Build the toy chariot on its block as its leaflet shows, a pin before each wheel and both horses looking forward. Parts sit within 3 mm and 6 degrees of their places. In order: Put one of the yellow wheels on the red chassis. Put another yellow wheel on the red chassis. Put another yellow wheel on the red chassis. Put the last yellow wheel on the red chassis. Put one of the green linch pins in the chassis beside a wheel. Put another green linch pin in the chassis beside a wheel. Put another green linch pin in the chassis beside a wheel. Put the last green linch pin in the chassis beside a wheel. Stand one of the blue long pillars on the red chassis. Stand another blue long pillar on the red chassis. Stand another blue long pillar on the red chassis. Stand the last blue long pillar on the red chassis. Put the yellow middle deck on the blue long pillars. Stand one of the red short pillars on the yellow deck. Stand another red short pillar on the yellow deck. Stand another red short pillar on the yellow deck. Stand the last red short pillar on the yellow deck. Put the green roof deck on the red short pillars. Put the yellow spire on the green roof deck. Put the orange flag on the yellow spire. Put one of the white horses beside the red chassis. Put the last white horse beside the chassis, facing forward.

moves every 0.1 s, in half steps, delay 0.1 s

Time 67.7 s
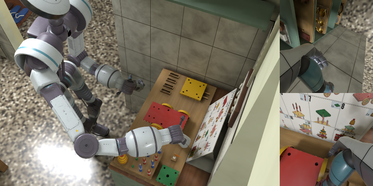C557 R539913444467577555574557465058t521504653i521612655m509554592e424844398 L473967583482534592430430512056t522481653i530404655m506404654e375920600

R495448481495470486500i500499500
R470452487494456478500t500504500i500495500
R447462490492448474500t500508500i500492500e442482457
R429476491492444474500t500510500i500490500
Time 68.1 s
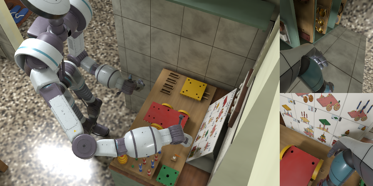C557 R536903439465582544586547481055t522506653i521609655m509554593e418839393 L473967583482534592430430512056t522481653i530404655m506404654e375920600

R425482492494444472500t500511500i501490500
R420496496494444472500t500510500i501489500
R420498499494444472500t500509500i501489500
R419504500494444475500t500509500i501489500
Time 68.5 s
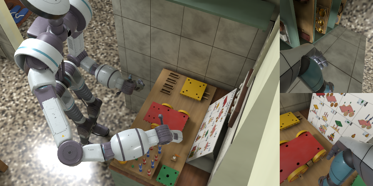C557 R523901437468591527595531511037t522518653i522597655m509554593e406838386 L473967583482534592430430512056t522481653i530404655m506404654e375920600

R420508499494442475500t500509500i501489500
R420512499494442472500t500510500i500494500e423490476
R420518499494444472500t500509500i500495500
R422526500494444475500t500500499i500498500
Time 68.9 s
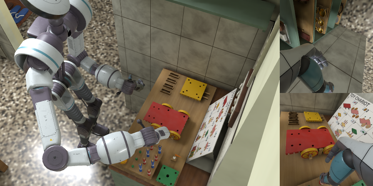C557 R507902436479597511587514547020t521529654i523584655m509554593e390838380 L473967583482534592430430512056t522481653i530404655m506404654e375920600

R427538499494444475500t500504499i501492499m500500498
R443544499494450478500t500502500i500498500m500500501
R463544499495458481500t500503500i500498500m500501500
R483538499499474489500t500509498i501493498m500500498
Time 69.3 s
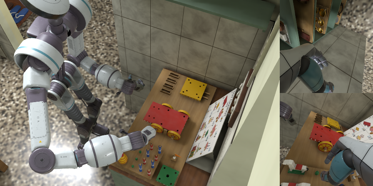C557 R493910435497600500562502578012t522534653i523579654m509554592e375838377 L473967583482534592430430512056t522481653i530404655m506404654e375920600

R493528499t500501500i500501500m500500501
R500514500500498500500m500500501
hold
R500502500
